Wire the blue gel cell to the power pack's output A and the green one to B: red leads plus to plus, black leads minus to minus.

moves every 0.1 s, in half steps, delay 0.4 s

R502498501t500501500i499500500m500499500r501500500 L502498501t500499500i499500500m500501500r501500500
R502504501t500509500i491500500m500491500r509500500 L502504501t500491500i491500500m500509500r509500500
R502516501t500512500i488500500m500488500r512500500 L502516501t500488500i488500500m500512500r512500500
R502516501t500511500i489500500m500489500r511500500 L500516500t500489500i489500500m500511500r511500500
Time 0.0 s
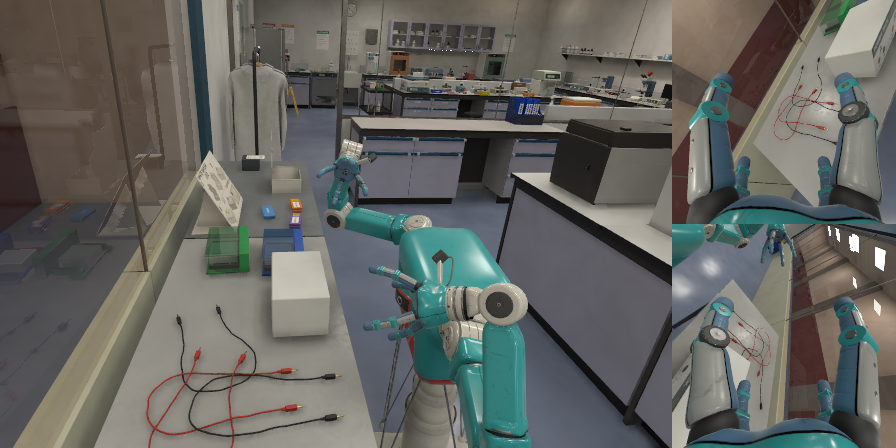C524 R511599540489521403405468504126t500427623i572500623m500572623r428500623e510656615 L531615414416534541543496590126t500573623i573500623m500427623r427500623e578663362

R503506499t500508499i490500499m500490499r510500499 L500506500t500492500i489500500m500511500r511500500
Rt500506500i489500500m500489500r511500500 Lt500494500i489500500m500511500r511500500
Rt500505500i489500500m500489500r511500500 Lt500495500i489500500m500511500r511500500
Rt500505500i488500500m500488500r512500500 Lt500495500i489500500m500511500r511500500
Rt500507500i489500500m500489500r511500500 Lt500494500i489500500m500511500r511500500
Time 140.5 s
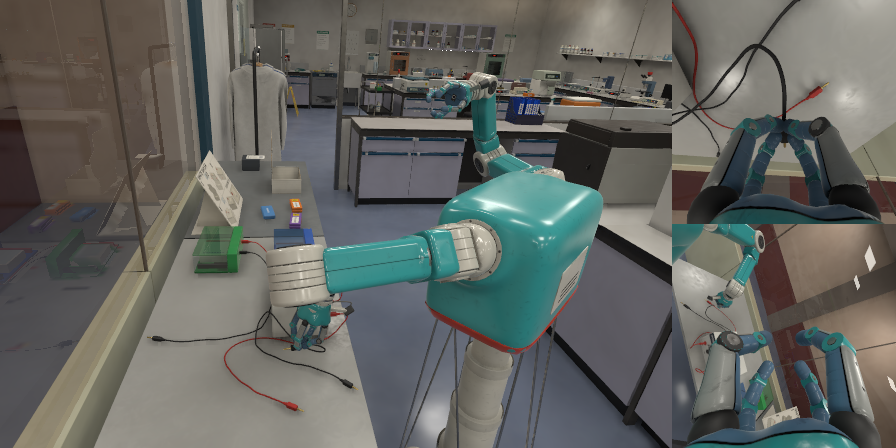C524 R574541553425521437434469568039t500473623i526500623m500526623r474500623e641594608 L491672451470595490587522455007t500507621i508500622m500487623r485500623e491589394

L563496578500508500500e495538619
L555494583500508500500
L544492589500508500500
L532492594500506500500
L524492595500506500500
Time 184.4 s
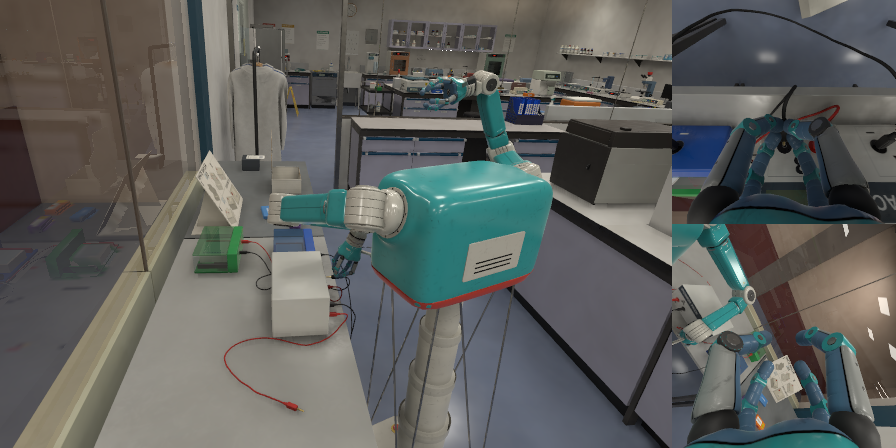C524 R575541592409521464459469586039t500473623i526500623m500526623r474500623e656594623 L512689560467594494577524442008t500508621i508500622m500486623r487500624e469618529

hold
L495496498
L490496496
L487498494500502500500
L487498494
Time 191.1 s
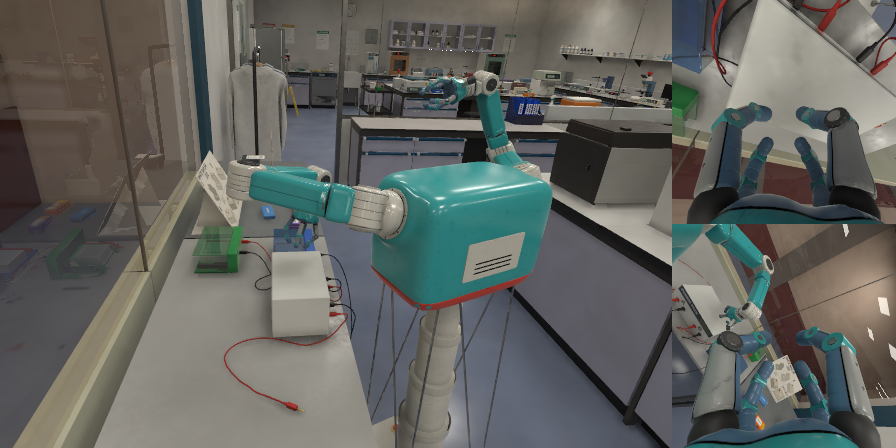C524 R575541592409521464459469586039t500473623i526500623m500526623r474500623e656594623 L477654546475594479597523489040t500527623i527500623m500473623r473500623e449588501

L500496500 B500500501
B500500510
B500500526
L500498496 B500500543
B500502555
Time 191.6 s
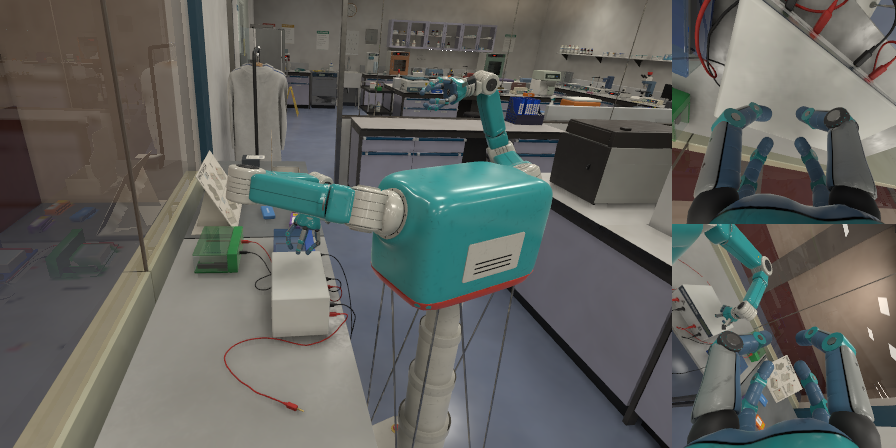C524 R575541592409521464459469586039t500473623i526500623m500526623r474500623e656594623 L479657544475594479597523490040t500527623i527500623m500473623r473500623e448589501

R497498499 B500503561
B500505562
L500498498 B500507556
B500509543
B500511527
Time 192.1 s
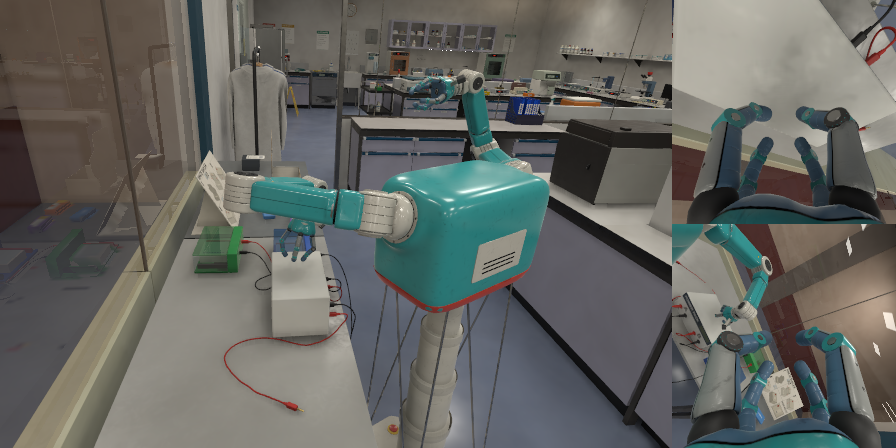C524 R565541589415521452448469579039t500473623i526500623m500526623r474500623e643594630 L475657530478594476597523503040t500527623i527500623m500473623r473500623e451589486

L502496502
L502496504
R506496495
hold
L502498498
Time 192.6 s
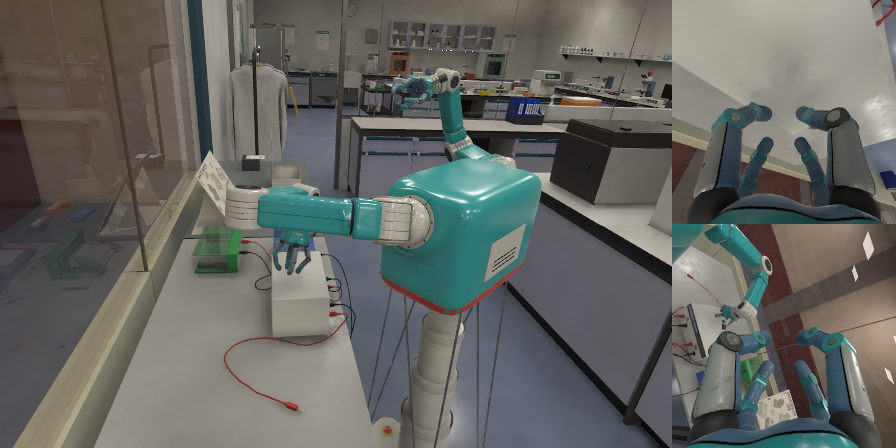C524 R552541586423521440436469570039t500473623i526500623m500526623r474500623e621594639 L474657513482595473596523518040t500527623i527500623m500473623r473500623e457589463

hold
hold
hold
L481498492500488500500 B500500500
L458500484500476500500
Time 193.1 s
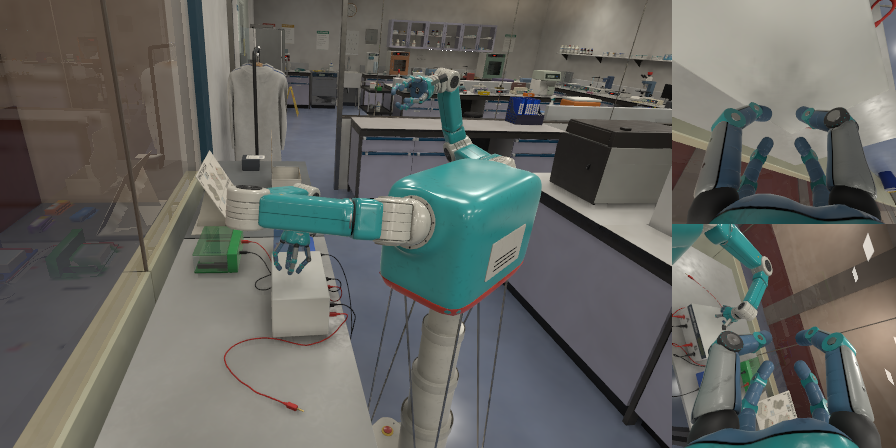C524 R553541586423521439436469570039t500473623i526500623m500526623r474500623e620594639 L474657513482595473596523518040t500527623i527500623m500473623r473500623e458589462

L441506465500462500500
L435512446502452500500
L437514425502444500500
L448516410500442500500
L465518401500440500500
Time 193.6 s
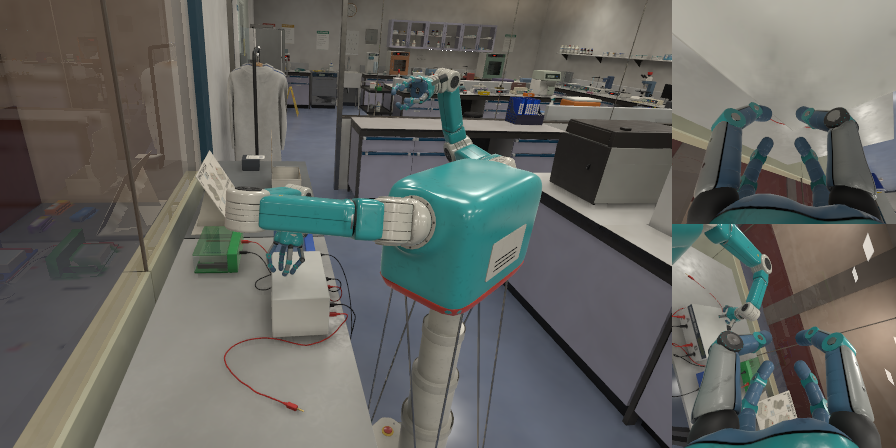C524 R553541586423521439436469570039t500473623i526500623m500526623r474500623e621594639 L468657510486594470593523530040t500527623i527500623m500473623r473500623e458589459

L482518393500438500500
L498518390500440500500
L512518390500442502500
L526518391500442502500
L537520394500444500500
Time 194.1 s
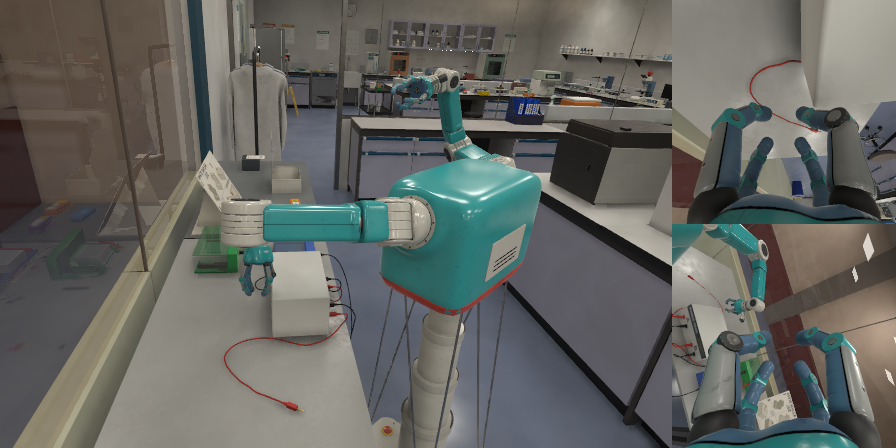C524 R553541586423521439436469570039t500473623i526500623m500526623r474500623e620594639 L454662487504595468564522574040t500527623i527500623m500473623r473500623e461588439

L547520397502446500500
L555520403502450500500
L562522408500452500500
L566524414500454500500
L563528424500460500500
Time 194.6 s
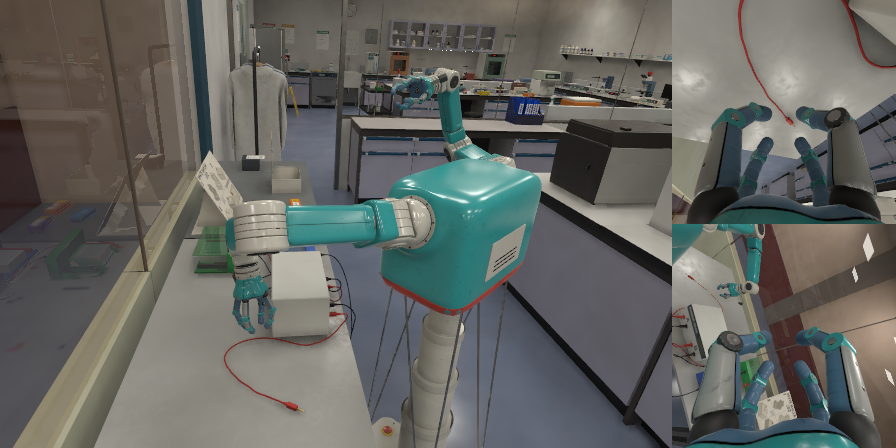C524 R553541586423521439436469570039t500473623i526500623m500526623r474500623e620594639 L461668458519595475515522596040t500527623i527500623m500473623r473500623e473580417

L555534439500466500500
L532538459500480500500
L512536477
L501522492
L500506498
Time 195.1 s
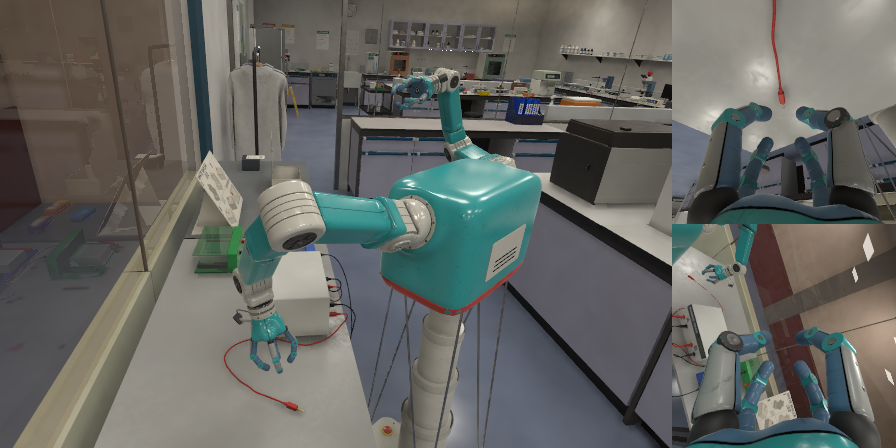C524 R553541586423521439436469570039t500473623i526500623m500526623r474500623e620594639 L477676435527595485474522594040t500527623i527500623m500473623r473500623e488569405

hold
hold
L502514500
L504534502500498500500
L504552504500496500500
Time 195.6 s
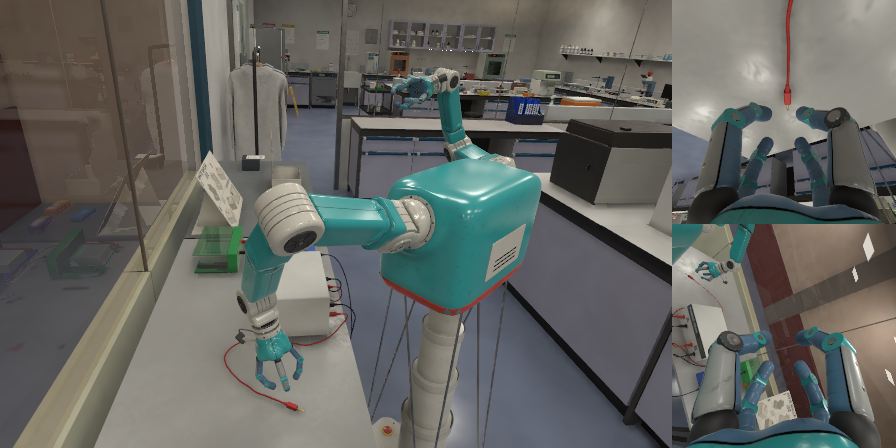C524 R553541586423521439436469570039t500473623i526500623m500526623r474500623e620594639 L480682430528595487469522593040t500527623i527500623m500473623r473500623e487570405

L504560504500496500500
L506554501500496500500
L504542500500498500500
L502528500
L500516500e489510509
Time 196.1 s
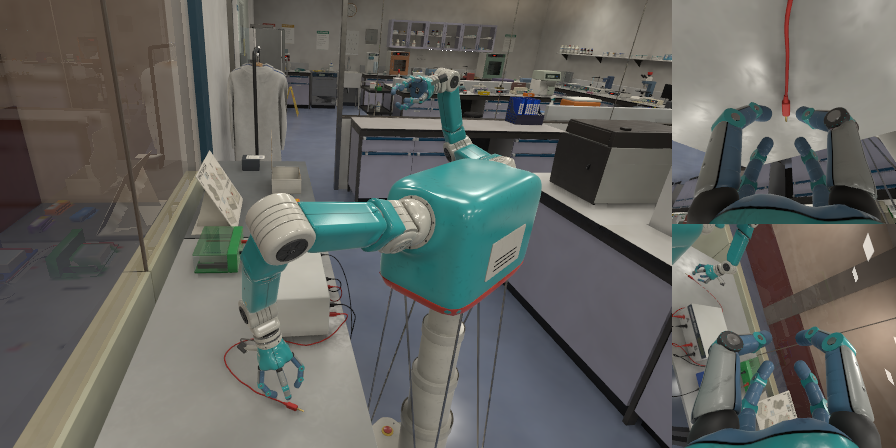C524 R553541586423521439436469570039t500473623i526500623m500526623r474500623e620594639 L481691431528595487467522592040t500527623i527500623m500473623r473500623e483575407

L500506500
hold
hold
Lt500497501i497500501m500504500r504500500
Li496500501r505500500
